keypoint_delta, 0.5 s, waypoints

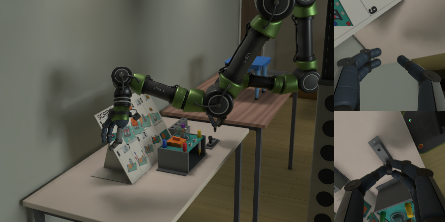R 198 711 1903, -1 100 1, 60 2 -80, 6, tips 0 -12 144, 12 11 146, -12 10 147. L -218 626 1502, -38 92 7, 45 25 -86, 30, tips 0 24 145, 12 -23 147, -12 -23 146. Base. Camera 1579, -1 32 95, 100 2 0

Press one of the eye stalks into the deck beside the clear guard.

R461447383497500493497501511t500508497i500492497m500491497 L499501499499498505503500497t500500500i500500500m500501500 B501501500
